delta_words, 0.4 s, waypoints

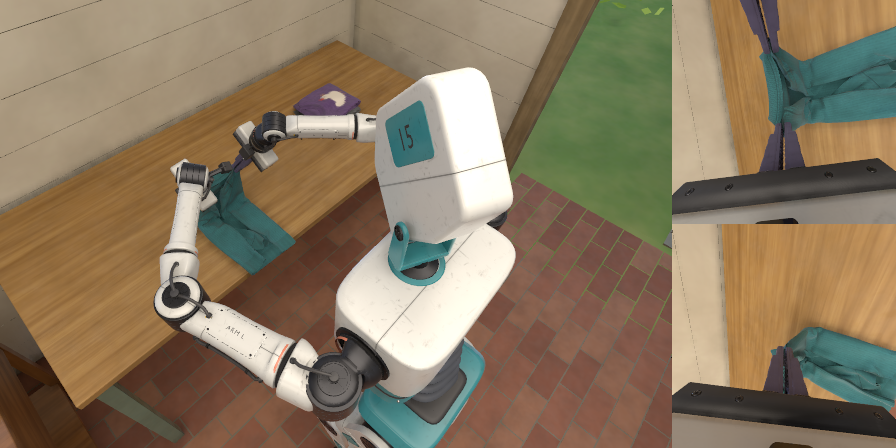R -278 866 874, -53 80 26, 60 58 -56, 4. L -381 866 762, -29 80 52, 60 58 -56, 4. Base. Camera 1053, 2 79 61, 100 -2 0

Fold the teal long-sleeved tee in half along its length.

R right 8 down 4 near 7 tipaway 1 tipleft 1 close 4 L right 8 down 4 near 7 tipaway 1 tipleft 1 close 1 B500500500
